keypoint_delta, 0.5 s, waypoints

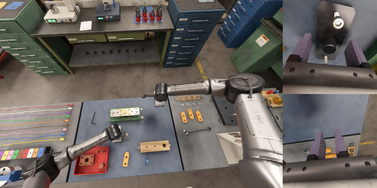R 112 671 277, 0 100 0, -8 0 100, 23. L -158 802 80, 0 100 0, -9 0 100, 73. Base. Camera 1691, 0 89 46, 100 0 0

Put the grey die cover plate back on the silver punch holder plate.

R499500500501501501501500501 L500515500504500460496501540 B500500500
